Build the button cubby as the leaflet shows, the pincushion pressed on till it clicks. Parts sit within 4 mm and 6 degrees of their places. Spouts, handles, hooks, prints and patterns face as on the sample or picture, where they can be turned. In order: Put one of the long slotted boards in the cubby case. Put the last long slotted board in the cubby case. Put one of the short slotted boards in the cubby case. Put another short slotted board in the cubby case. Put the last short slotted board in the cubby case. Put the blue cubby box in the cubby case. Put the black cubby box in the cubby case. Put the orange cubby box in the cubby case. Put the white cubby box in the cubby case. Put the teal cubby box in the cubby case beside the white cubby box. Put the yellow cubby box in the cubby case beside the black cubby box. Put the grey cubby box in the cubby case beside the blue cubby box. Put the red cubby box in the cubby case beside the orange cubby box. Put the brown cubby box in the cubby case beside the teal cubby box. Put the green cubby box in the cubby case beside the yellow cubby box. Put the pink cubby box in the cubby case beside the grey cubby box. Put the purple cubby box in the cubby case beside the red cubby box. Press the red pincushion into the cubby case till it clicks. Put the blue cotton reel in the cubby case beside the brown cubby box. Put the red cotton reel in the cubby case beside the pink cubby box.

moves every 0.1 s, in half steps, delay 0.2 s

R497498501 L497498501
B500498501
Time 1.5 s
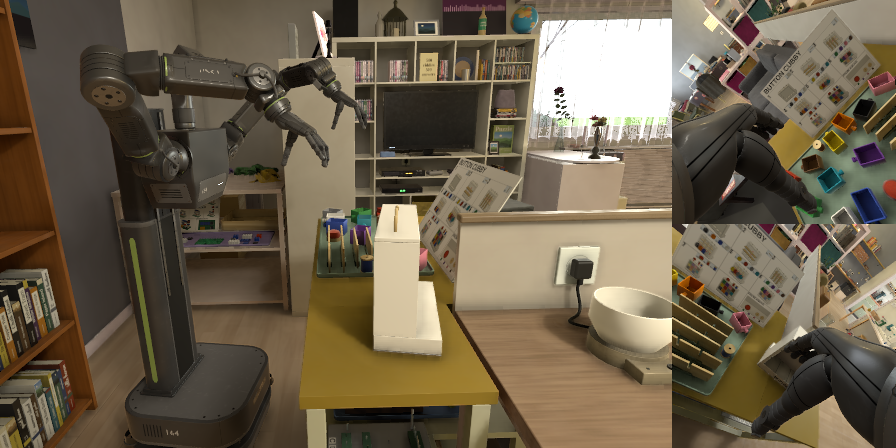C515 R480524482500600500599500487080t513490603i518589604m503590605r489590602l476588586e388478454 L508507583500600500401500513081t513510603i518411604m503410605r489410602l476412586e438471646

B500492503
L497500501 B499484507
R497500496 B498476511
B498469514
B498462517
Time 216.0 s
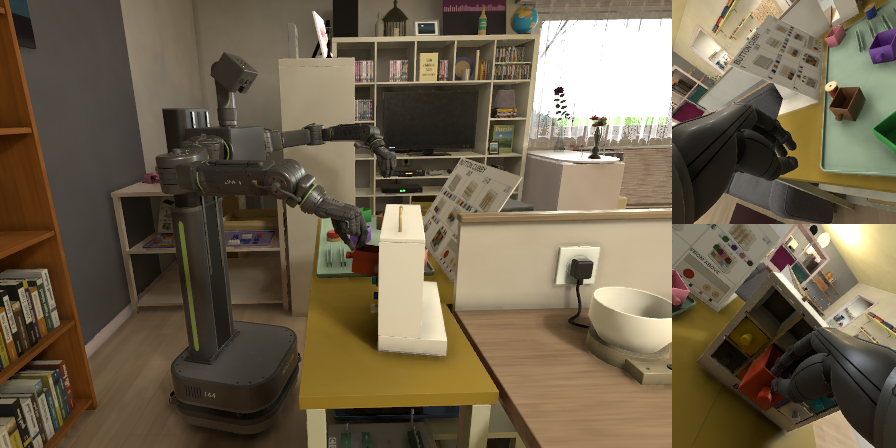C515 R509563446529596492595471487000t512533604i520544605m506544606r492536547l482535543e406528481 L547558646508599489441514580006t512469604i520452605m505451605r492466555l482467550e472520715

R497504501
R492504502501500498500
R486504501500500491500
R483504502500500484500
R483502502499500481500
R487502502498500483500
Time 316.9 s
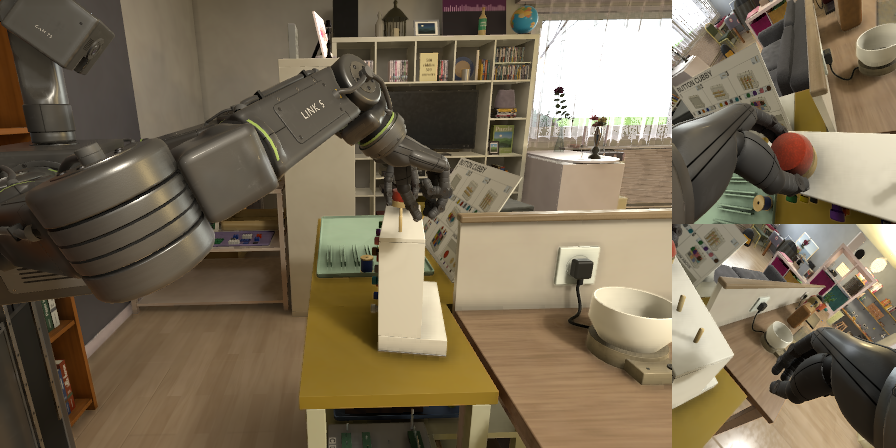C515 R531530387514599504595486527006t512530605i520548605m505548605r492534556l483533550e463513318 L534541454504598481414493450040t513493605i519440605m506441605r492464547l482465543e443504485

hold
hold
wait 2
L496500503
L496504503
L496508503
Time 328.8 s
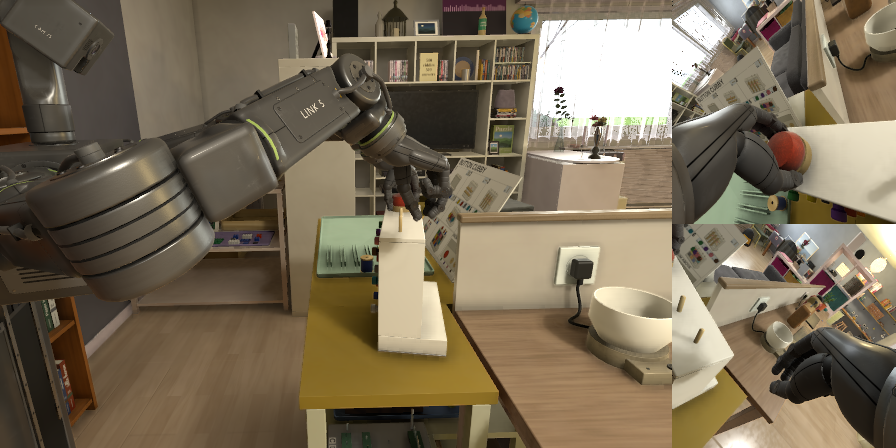C515 R531530387514599504595486527006t512530605i520548605m505548605r492534556l483533550e463513318 L533543452502600500414501449038t510486604i521435605m504436605r491464547l482465543e445505478

L496500498
L496498498
hold
hold
L496496498500502500500
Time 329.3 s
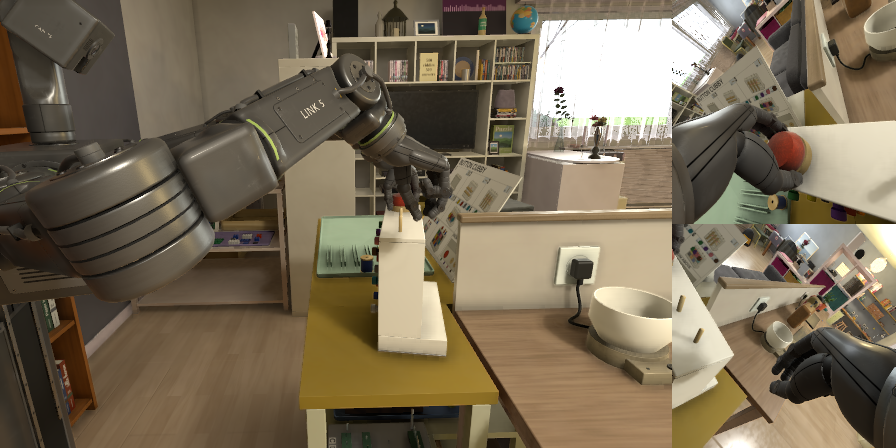C515 R531530387514599504595486527006t512530605i520548605m505548605r492534556l483533550e463513318 L533543452501600500414501449038t510486604i521435605m504436605r491464547l482465543e445505477

hold
hold
L497496501500500500500
hold
hold
hold
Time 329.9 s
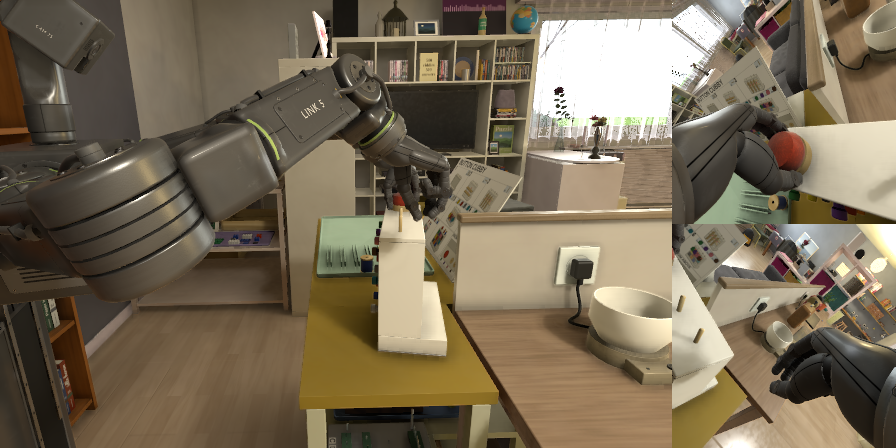C515 R531530387514599504595486527006t512530605i520548605m505548605r492534556l483533550e463513318 L533542452500600500414500449038t510486604i521435606m504436605r491464547l482465543e445504477

hold
L496496498
hold
Lt507466489
hold
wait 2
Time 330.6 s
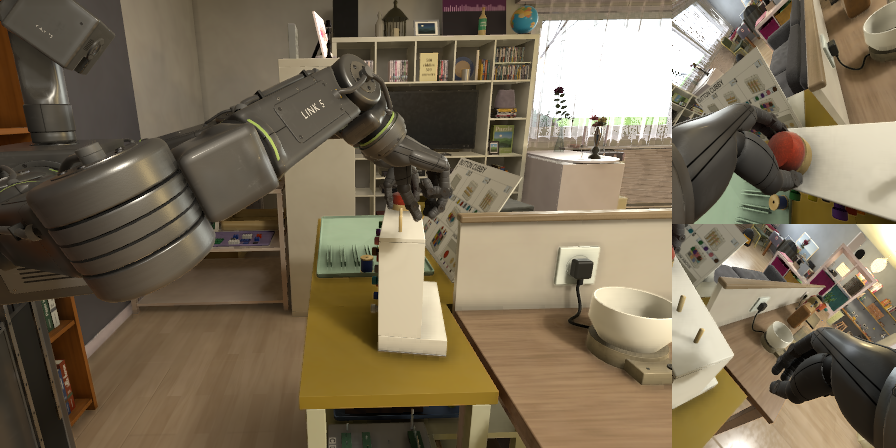C515 R531530387514599504595486527006t512530605i520548605m505548605r492534556l483533550e463513318 L533542452500600500414500449038t510486604i521435606m504436605r491464547l482465543e445504477

L496496498
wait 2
L496500498
L496506498
L498512499
L498516499
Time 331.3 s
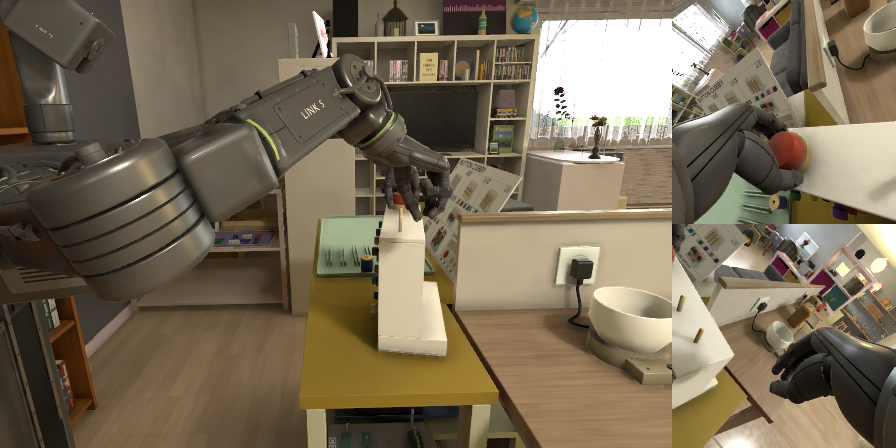C515 R531530387514599504595486527006t512530605i520548605m505548605r492534556l483533550e463513318 L533542452500600500414500449038t511486604i521435606m504436605r491464547l482465543e445504477

L498518499
L498520499
L498524499
L498528499
L498532499
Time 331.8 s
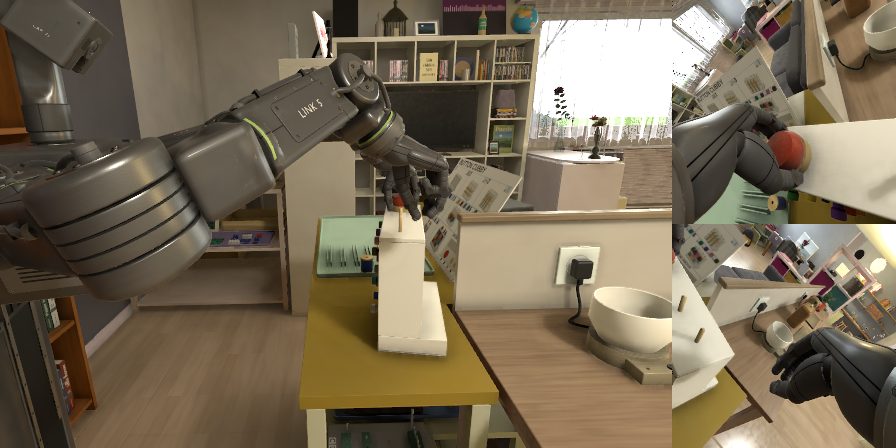C515 R530530387514599504595486527006t512530605i520548605m505548605r492534556l483533550e463513318 L533543452501600501414502449038t511486604i521435606m504436605r491464547l482465543e445505477

hold
L498534499
hold
L501536498
hold
L501534498
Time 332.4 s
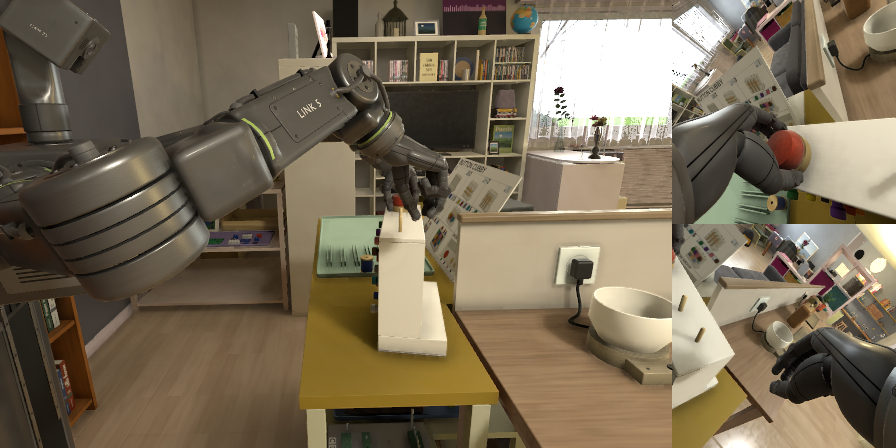C515 R530530387514599504595485527006t512530605i520548605m505548605r492534556l483533550e463513319 L533543452502600500414502449038t511485604i521434605m504435605r491464547l482465543e445506478

hold
hold
L500536500
hold
hold
L501534498
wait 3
L502508501499500502500
L500520500501500503500
L500526500
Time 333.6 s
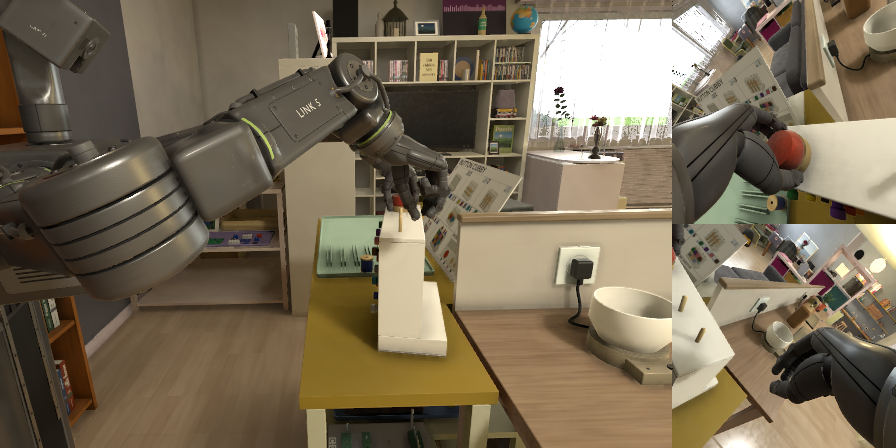C515 R530530387514599504595485527006t512530605i520548605m505548605r492534556l483533550e463513319 L533543452502600500414501449038t511485604i521434605m504435605r491464547l482465543e445506477

L498500499
L498500499499500502500
hold
hold
hold
